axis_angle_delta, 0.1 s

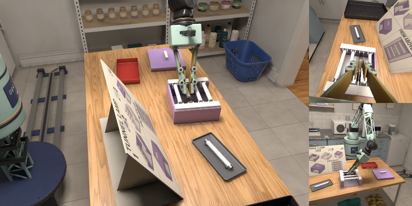R 876 -296 96, -7 -57 -82, -99 12 0, 14. Camera 565 -1068 697, 17 75 -64, 97 -23 -1

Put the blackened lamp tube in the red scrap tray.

position: 0.0 0.0 0.3; gripper: 0.0
